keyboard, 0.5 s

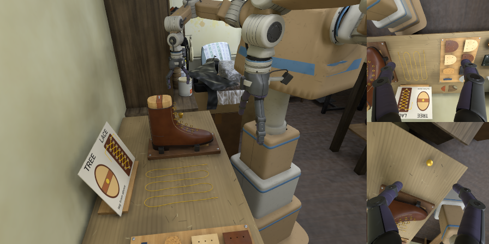R -47 418 1112, 1 100 0, 87 0 49, 101, tips 0 -59 146, 0 58 147. L 167 307 491, 0 100 0, 8 0 -100, 126, tips 0 75 146, 0 -74 147. Base. Camera 642, -2 51 86, 100 5 0

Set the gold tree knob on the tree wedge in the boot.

R> d4 f116 w14 q30 x1
